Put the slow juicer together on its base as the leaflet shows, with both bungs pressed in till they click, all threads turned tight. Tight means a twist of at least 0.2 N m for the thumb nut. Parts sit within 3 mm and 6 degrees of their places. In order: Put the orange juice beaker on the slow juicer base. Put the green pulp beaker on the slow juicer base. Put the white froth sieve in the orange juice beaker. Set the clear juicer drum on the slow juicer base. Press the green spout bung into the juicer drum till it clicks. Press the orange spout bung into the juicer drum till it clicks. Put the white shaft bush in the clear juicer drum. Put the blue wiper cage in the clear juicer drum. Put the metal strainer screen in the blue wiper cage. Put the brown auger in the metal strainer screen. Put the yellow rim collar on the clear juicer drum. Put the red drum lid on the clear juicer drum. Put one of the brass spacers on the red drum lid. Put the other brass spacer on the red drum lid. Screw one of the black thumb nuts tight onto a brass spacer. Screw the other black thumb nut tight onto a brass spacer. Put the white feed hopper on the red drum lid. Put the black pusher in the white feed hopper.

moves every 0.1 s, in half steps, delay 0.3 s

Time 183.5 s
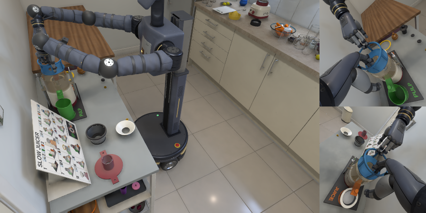C544 R342660524501600501535500406055t515512625i524581625m506582625r490540566l479539559e388634591 L362660486500600501556501417054t515488625i524419625m507418625r490460566l479461559e447634449

Rm499490498
hold
hold
R495512509m500490498 L501512491
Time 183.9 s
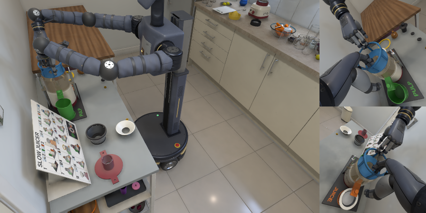C544 R342662524500600500535500406055t515512625i524582625m506582625r490540566l479539559e388635591 L362662485500600500556501417054t515488625i524419625m507418625r490460566l479461559e447635448

R494526507 L500526489m499509499e505510491
R494530507 L500532489i499507500e508510488
R495526509 L500528489500498500500e506514489
R497518508i500493499 L502516490i499506499
